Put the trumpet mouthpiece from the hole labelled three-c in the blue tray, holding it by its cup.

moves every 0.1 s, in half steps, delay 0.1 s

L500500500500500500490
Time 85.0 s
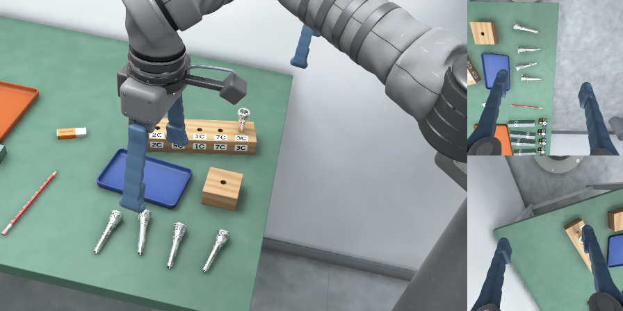C544 R557638479500600500465500406124e637567501 L489628372500600500466500406124e530580443

L504504519500498496500
L508510547499494492479
L514518582500490484500
L520526607499488478480
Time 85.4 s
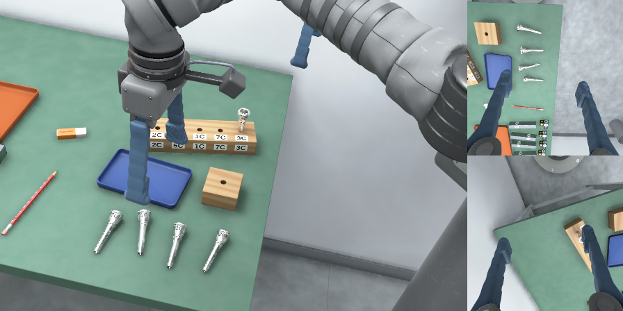C544 R557638479500600500465500406124e637567501 L490629378504600500468501405103e533582446

L522530623501484474500
L525532632499484472490
L528532634500482470500
L528534634500482470490
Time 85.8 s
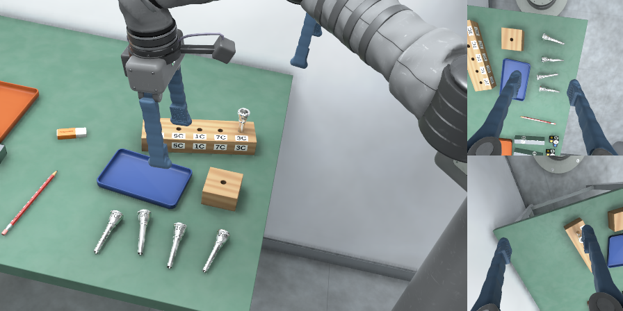C544 R557638479500600500465500406124e637567501 L493634397517599500476504403083e541585451

L527530616501482472500
L517520577
L508508537503494490500
L503502510
